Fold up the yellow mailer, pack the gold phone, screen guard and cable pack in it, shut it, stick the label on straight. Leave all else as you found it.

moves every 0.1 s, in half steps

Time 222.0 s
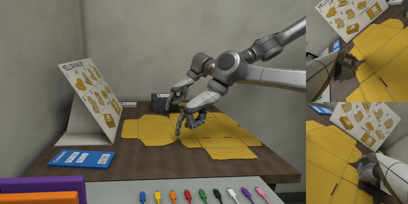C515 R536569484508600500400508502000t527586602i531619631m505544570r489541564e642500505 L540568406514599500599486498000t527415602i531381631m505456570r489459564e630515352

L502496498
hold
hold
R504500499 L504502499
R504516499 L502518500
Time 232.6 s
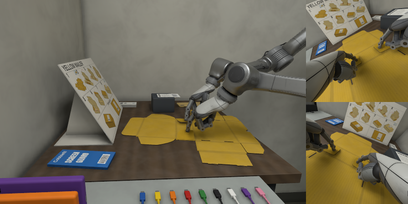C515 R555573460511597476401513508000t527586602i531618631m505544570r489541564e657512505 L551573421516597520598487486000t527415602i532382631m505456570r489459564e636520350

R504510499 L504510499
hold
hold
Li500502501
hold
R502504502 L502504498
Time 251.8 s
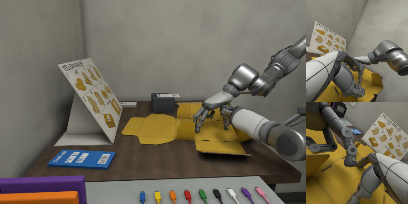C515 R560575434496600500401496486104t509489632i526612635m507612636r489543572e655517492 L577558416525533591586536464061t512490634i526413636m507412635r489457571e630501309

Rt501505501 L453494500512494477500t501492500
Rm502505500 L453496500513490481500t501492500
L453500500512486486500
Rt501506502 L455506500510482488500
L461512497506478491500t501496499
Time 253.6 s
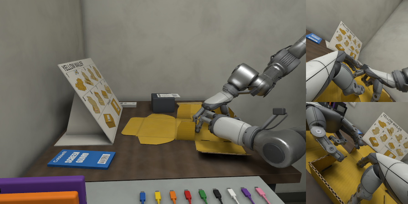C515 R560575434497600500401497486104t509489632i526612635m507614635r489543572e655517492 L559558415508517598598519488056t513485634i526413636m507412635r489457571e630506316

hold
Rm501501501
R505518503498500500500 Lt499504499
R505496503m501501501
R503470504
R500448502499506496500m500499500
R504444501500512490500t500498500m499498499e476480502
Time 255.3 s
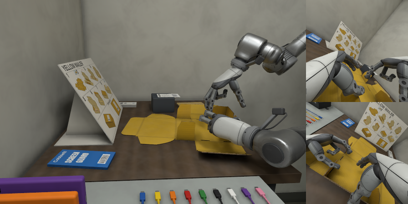C515 R572556433520598497403520512104t509490633i526612635m507613635r489543572e652515491 L558558415508517598598518488058t512487635i526413636m507412635r489457571e630506315

R502572502e509510492
R494566503
R491550504500500500500 Lt500502499
R490534502 L504502501500500500500
R494526501 L494488503496498491500
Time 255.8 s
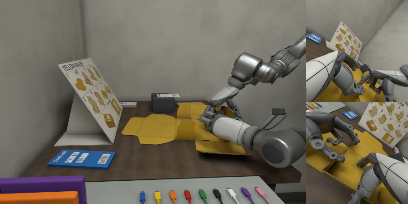C515 R570571433521598498403521512104t508486632i526612635m507613635r489543572e654517488 L558558415508517598598518488058t513486634i526413636m507412635r489457571e630506315

R498526502 L483470507494494479500
R503524504t501505502 L471464509493490473500t500499500
Rm501503502 L466470514495488470500
Rt501506502 L465474519497486470500t500498500
Rm501504502 L465476519498486470500
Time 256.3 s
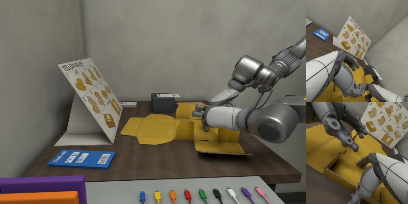C515 R569572433517598498402517512104t509488632i526612635m506609634r489543572e654517488 L551551419504519598600493497058t512487634i526413636m507412635r489457571e636510315

L465482507498484470500
Rt501505502m501506502 L462486505497480470500
Rm501507502 L459488510498478470500
L459490512498478470500
R505520503m501508501 L460494514498480470500
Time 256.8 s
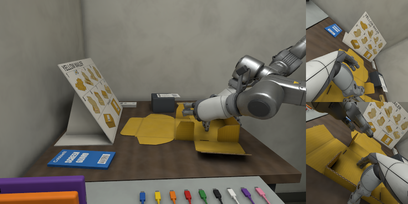C515 R569572433516599498402517512104t509491633i526612635m507609635r489543572e654517488 L540547420494520598593464513058t513487634i526413636m507412635r489457571e647525335

Rm501509501 L460496515500480469500
Rm501510501 L458504516503480471500e473490550
Rt500501500 L458514514503482471500e461480534
Rm501511500 L459532510504484475500e460476526
Rm501512499 L465550508504486479500e467480529
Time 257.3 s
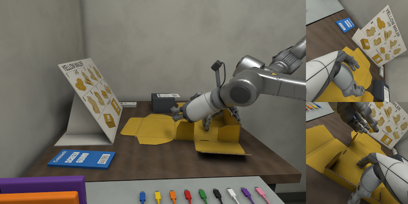C515 R570572433516599499402516512103t509491633i526612635m507610636r489543572e655518488 L529550423484520597576441525058t513487634i526413636m507412635r489457571e639521346

Rt500501500 L478550504502490487500e478486526
Rm502513499 L492540501e491494518
Rt500501500 L506528499500498498500
Rt500501500m502514499 L516516497
Rt500501500m502514499 L520506498498500502500
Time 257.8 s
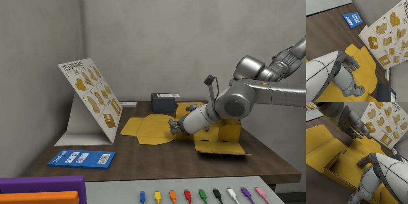C515 R570572433516599499402516512104t509491633i526612635m507610635r489543572e655518488 L528559423481519596571436527058t513487634i526413636m507412635r489457571e638521349

Rt500501500m502515499 L520502498497500505500
L520494500497500507500
Rm502516498 L524486500497500507500
Rt500503500 L528484499498498511500m498503500
Rt501504501m502517498 L532486498499498514500m498505500
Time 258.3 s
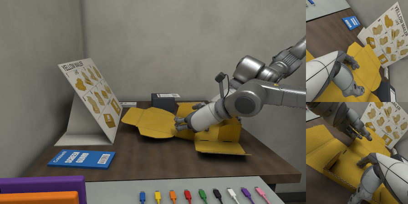C515 R570572433516599499402516512104t509491632i526612635m507610635r489543572e655518488 L533557423479521596576442529060t513487634i526413636m509408636r489457571e645525348

Rm502518498 L536486497497500515500m497506500
L540488495495502515500m497508499
Rm502518498 L541494492497506517500m497509499
Rm502519498 L543498492499514516500
L545502488501522516500m497507499
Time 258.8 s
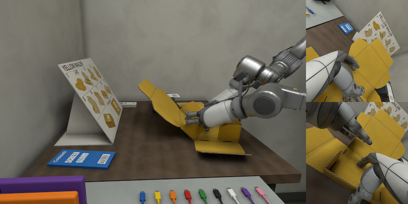C515 R570572433516599499402516512103t509493633i526612635m507611635r489543572e655518488 L543553422481521596587458526058t513486634i526413636m508412635r489457571e655530343

L544506486501526516500m497506499
Rm501519497 L543512482501530518500
L542516484504532520500
Rm501520497 L538522483504532522500
L531524482504528524500m499502500e399396417
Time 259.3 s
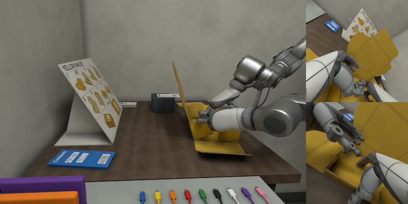C515 R570572433516599499402516512103t509493633i526612635m507612635r489543572e655518488 L556555419504518598597477501056t513486634i526413636m506415635r489457571e645519318

L521528480503522526500e408410456
L513528483503516526500m499500501e433440490
Rm502520496 L506524491502510524500m499499501e465476510
L503520493502504520500m498498501
Rm502521496 L502516498500502512500m498497500
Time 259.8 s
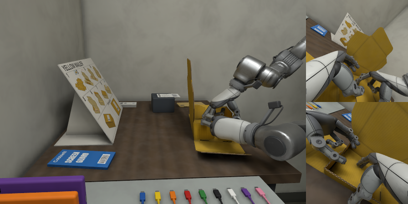C515 R570572433516599499402516512103t509493633i526612635m507612635r489543572e655518488 L559559416511517598599501489056t513486634i526413636m507416635r489457571e633507314

Lm498497500
Lm497497500
Lm497498500
hold
hold
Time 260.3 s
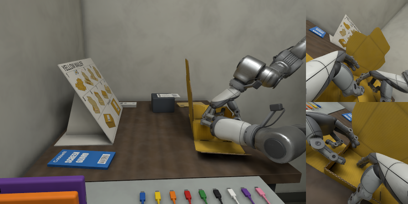C515 R570572433516599499402516512103t509493633i526612635m507612635r489543572e655518488 L560560416511518598599505488057t513486634i526413636m507413635r489457571e633507315

Lt500500501m497498501
hold
hold
Lt500499500m496500500
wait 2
Rm502520496
Lm496500499
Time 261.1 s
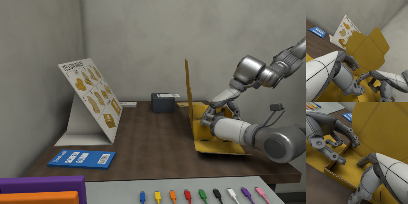C515 R570572433516599499402516512103t509493633i526612635m507612635r489543572e655518488 L560560416511518598599506488058t513486634i526413636m507412636r489457571e633508315

Lt500499499
Lm497500499
Lm497500500
hold
hold
Lt500501501
hold
hold
Lm497499501
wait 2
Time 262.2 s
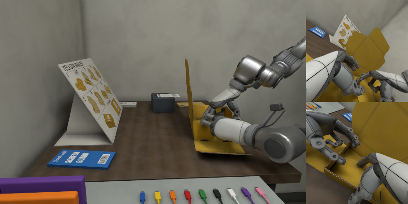C515 R570572433516599499402516512103t509493633i526612635m507612635r489543572e655518488 L560560416511518598599506488058t513486634i526413636m507412636r489457571e633508315

Lt500500499
Rm503520497 Lm497500500
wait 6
Lt500500501
Rm502520496
hold
hold
hold
hold
hold
R499498504t500504502i500493501m500502500
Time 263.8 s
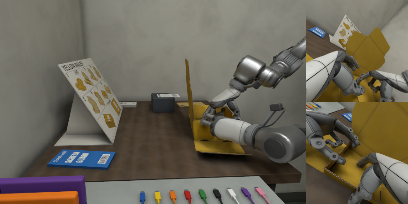C515 R570572433516599499402516512103t509493633i526612635m507612635r489543572e655518488 L560560416511518598599506488057t513486634i526413636m507412636r489457571e633508315

R501472504t500503501i500490501m500494500
R500438502t500501500i500488500m499481501
R504412501499498496500t500498500i500489500m500485501e477476518 Lt500500499
R504404511500500500500i500490500m500490500
R499414529501504504500i500490500m500491500
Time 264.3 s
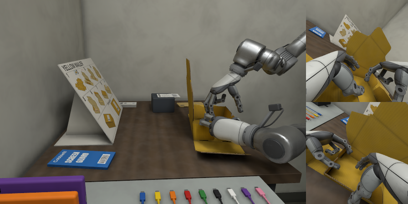C515 R570556434519598498402519512089t509493634i525595635m507601636r489543572e651514492 L559560416511518598599505488058t513486634i526413636m507412636r489457571e633508314

R483440554502508512500i500489500m500490500
R473466576503512518500i500495500m500490500 Lm498501499
R472482591504514520500i501500500m500494500
R477488594506514519500t500517502i500493499m500494499r500500498e522492551
R489494594506510513500t500501500i500498500m500499500r500500499
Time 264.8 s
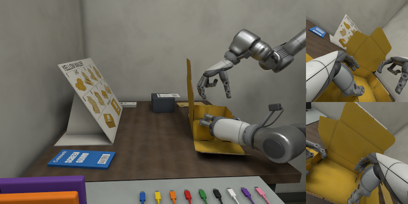C515 R564547452505600499402505521079t509493634i526587635m507589635r489543572e655512504 L559560416511518598599505488057t513486633i526413636m507412635r489457571e633507314

R501500593507504507500t500501499m500497500
R507502584t500498498r500500501 Lt500499501m498500501
R507502572504500499500t501506499
R506502556504500499500t501509500m500499500
R505502540504500499500t502510500
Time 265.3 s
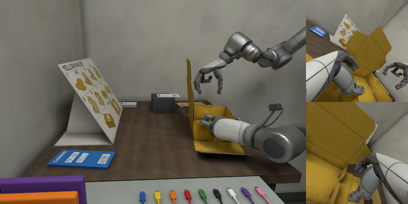C515 R564547475501600504403500524066t511503634i526585635m507585635r489543571e662510516 L559560416511518598599505488058t513486634i526413636m507412635r489457571e633507314

R504500520t502511500
Rt502511500 Lm498501500
Rt501516499i499492499m500492498r500500498
Rt500501500i500500501m500499500r501500500
Rt500499500i500501500m500501500r500500501 Lm497502500
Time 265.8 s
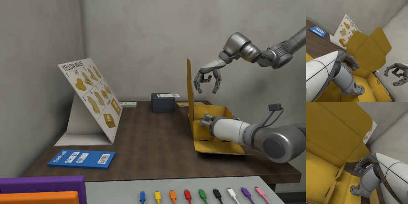C515 R564547478501600505403500524044t514521634i525580635m507580634r489544570e663510517 L559560416511518598599505488057t513486634i526413636m507412635r489457571e633507314

Rt499496500r500500501
R502500502 Lt500500499
Ri500501500
hold
Lm498500500
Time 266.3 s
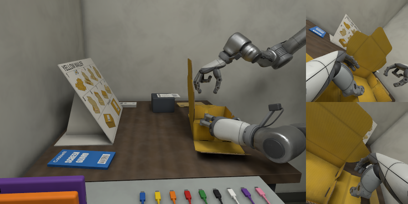C515 R565547478501600505403500524052t513517634i525585635m507584635r489544571e663510517 L559560416511518598599505488056t513486633i526413636m507413635r489457571e633507314

hold
hold
R503504528498498500500t500497500i500503500m500503500e510490523
R506508556496492501500e524484544
R509514582496488501500e537480556 Lt500500501m498499500
R512520597494486501500
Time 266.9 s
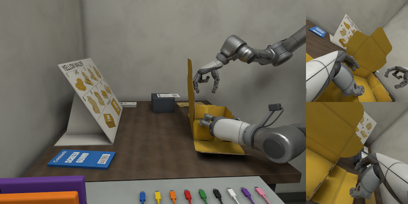C515 R566549491500600503402500518057t513514634i525587635m507587635r489544571e667507525 L559560416511518598599505488057t513486634i526413636m507413635r489457571e633508314

R512534599494484501500
R510550590494484503500
R507570562497486505500
R504584532499488506500
R504578509499490508500
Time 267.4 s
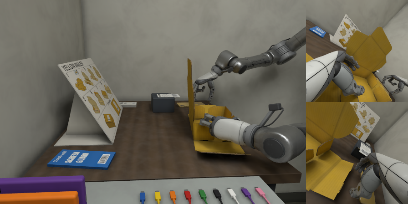C515 R567567508497600500400497505057t513514634i525587635m507587635r489544571e677506533 L559560416511518598599505488057t513486634i526413636m507412635r489457571e633508314

R504558497498492513500
R503532483498492523500
R503510473496490531500
R504498465494488534500
R502494457494488534500
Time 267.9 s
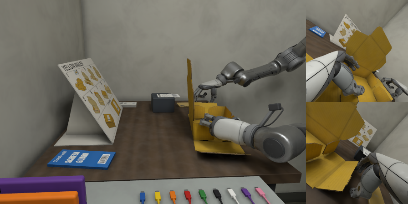C515 R567571504474596494404474496058t513514634i524589635m507587635r489544571e687514528 L559560416511518598599505488057t513486634i526413636m507412635r489457571e633508314

R503496451494486534500i502499500 Lt500500499
R501494451494486536500i503499500 Lm498501499
R499492451494486534500i502499500
R499490451496484531500 Lt500501500m498501500
R499490451497482529500
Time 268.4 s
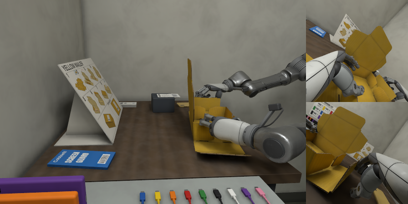C515 R566569492450585485415448488058t513514634i526588635m507587635r489544571e697525516 L559560416511518598599505488057t513485633i526413636m507412635r489457571e633507314

R499492451498482525500
R497492450499482518500 Lt500501500
R497492452501482514500
R496484458505478513500
R495478464506476511500 Lm498501500
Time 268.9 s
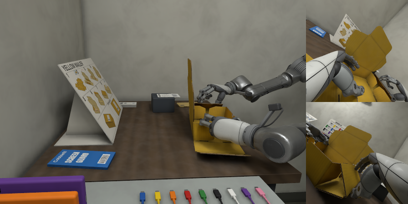C515 R565565481439576476429435474058t512513634i526588635m507587635r489544571e696526514 L559560416511518598599505488057t513486634i526413636m507412635r489457571e633507314

R493474465509472506500
R495474464511468502500t500502501
R493478465512466498500i500499501 Lt500501501
R494488469511466494500
R495494472509468492500t500503500
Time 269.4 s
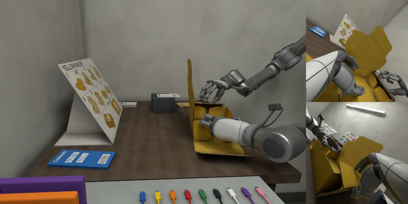C515 R563560470447578467443438446059t512513635i526588636m507587635r489544571e683513528 L559560416511518598599504488058t512487634i526413636m507412635r489457571e633507314

R496496476509470492500i500499500
R496498480511472492500 Lt500499500
R497500484511474492500t501503499i500499499
R499500492507484495500 Lm497501501
hold
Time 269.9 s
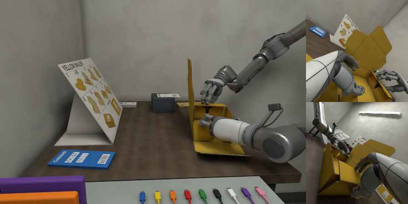C515 R563560467458583464452446431057t513514634i526588635m507587635r489544571e668499534 L559560416511518598599505488058t512487634i526413636m507412636r489457571e633507314

hold
Rt500502500 Lt500499499m498501500
R500500498i499499500
Lt500499499
R496502491506494497500t500501500i499496500m500497500
R490504481513486494500i500493500m500494500 Lm498501499
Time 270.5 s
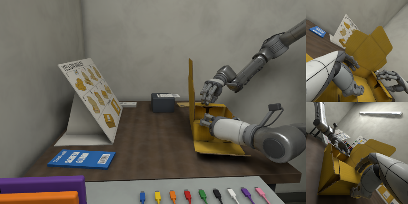C515 R563560466460584464453447430056t513515634i525587635m507587635r489544571e665497534 L559560416511518598599505488056t513485633i526413636m506413636r489457571e633507314

R488508478517480491500i500490500m500491500
R493512485520476488500t500501500m500489500 Lt500501500m498500499
R501514492520474486500t500506500i500500499m500499500 Lt500501501
R506514497520474486500t500508500i500501500m500501500r500500498
R506512499520474488500t500508500r500500497
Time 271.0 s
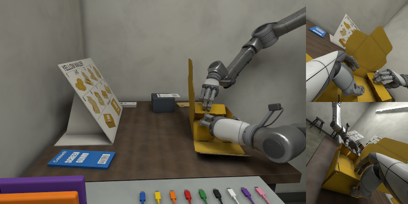C515 R562564463475593472466465413047t513517634i525581635m507581635r489544571e648483530 L559560416511518598599505488057t513486634i526413636m506413635r489457571e633507314

R504510501518476489500t500505499
R503508504510484490500t500506499i500496499m500495499 Lm499499501
R503506506501492496500t500505500i500495500m500494499r500500499
R506504509494498499500t499504500
R506504509492500499500t499504500i500497500m500495499
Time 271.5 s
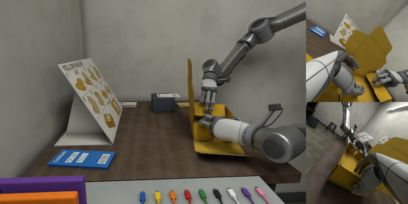C515 R563566464484595475476472407039t514523634i525578636m507579635r489544568e642478526 L559560416511518598599504488057t513486634i526413636m507412636r489457571e633507314

R504504509492498501500t499503499i500496499m500494499
R504506509492498501500t500503499m500495499
R504506511492500501500t500502499 Lm498501500
R504506511492500501500t499502500
R504508511492500501500t499501501
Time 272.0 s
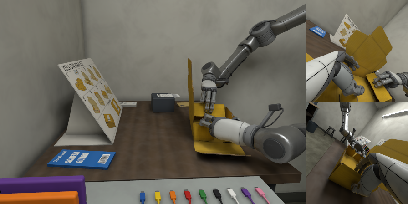C515 R564567466483593468477464409036t515527633i526578635m507579635r489544568e644482526 L559560416511518598599504488057t513485634i526413636m507412636r489457571e633507314

R504508509494500501500t499501500
R504506509496500501500t499501500 Lt500501500m497501500
Rt499500500 Lt500501499
R501504508t499500500
Rt499500500 Lm498501499
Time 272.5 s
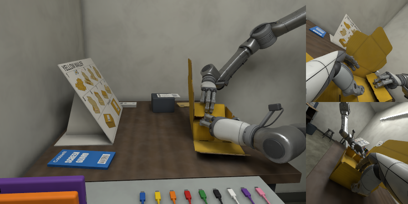C515 R564568466483592464478461411037t515527633i526579635m507580635r489544568e645485525 L559560416511518598599505488056t513485634i526413636m507412636r489457571e633507314

Rt499500500 Lt500502500
Rt499500500
R502500502500500500500t499500500 L500498502500500500500m498500500
Rt499500500
R500498500t500503500i500496500m500495500 L502500500
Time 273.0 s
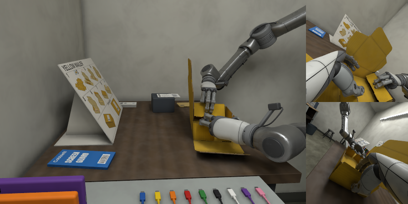C515 R564568466483592464479461411035t515527633i526577635m507578635r489544568e645485525 L559560416511518598599505488058t513487634i526413636m506413635r489457571e633507314

Rt500503500 Lm499500501
Rt500504499m500495499
Rt500504499
Rt500504499
R503500504t500504499 L501506496m500500499
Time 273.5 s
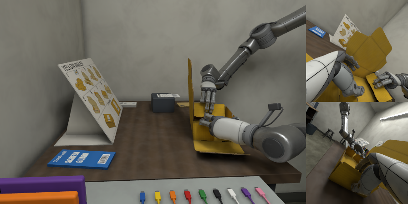C515 R564568466483592464478461411033t515527634i526576635m507576635r489544568e645485525 L559560416511518598599505488058t513487634i526413636m506412636r489457571e633507314

R501502504502502500500t500504499 L503512493501498496500t500500501m500500499
R501502504t500503499i499497499 L503512495
Rt500503500i499496499m499495499 Lm499500501
Rt500503499i499495499m499494498r500501499
Rt500505499i499494499m499493498
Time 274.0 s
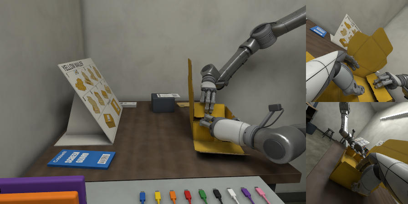C515 R564568467483592464478461411031t515529633i526575635m507577635r489544568e645485525 L559560416511517598599504488058t513486635i526413636m508411636r489457571e633508314

Rt500506499m500492498r500501498
R500500502t500507499i500494499 Lm498502500
Rt500503499i500498499m500497499
Rt500499500i500502500m500502500r500500501
Rt500497500i500503500 Lt500501499m497501499
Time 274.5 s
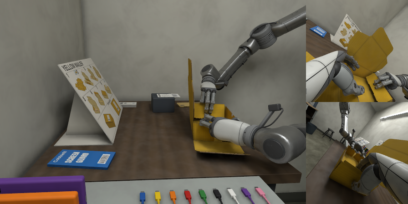C515 R564568467483592465478461411026t516531633i525573635m507574635r489545566e645485525 L559560416511518598599504488057t513486635i526413636m508412636r489457571e633508314

Ri500503500m500502500
Rt500497500i500502500m500502500 Lt500501499
Ri500502500 Lm497501500
Rt499495500i500505500m499505500
Rt498490501i500510501m499509500r500499502
